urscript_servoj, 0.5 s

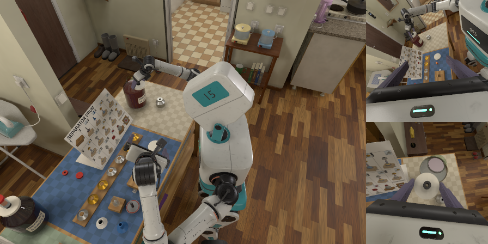R joints 66 67 -37 93 -124 101 46, 534 -533 273, 41 -30 -86, -59 -81 0, 84. L joints 96 46 -34 106 -58 93 -32, 355 98 516, 15 -78 -61, -89 17 -43, 128. Torso joints 398. Camera 197 592 1269, 3 -63 -77, -100 -4 0
servoj([1.1558, 1.1748, -0.6501, 1.6273, -2.1651, 1.7608, 0.8042]) # right
rq_move(88) # right
servoj([1.6800, 0.8031, -0.5866, 1.8474, -1.0061, 1.6160, -0.5653]) # left
rq_move(0) # left
set_torso([0.398])

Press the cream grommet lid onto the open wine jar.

servoj([1.1847, 1.1555, -0.6573, 1.5723, -2.1899, 1.7575, 0.7683]) # right
rq_move(106) # right
servoj([1.6796, 0.8025, -0.5868, 1.8465, -1.0058, 1.6161, -0.5660]) # left
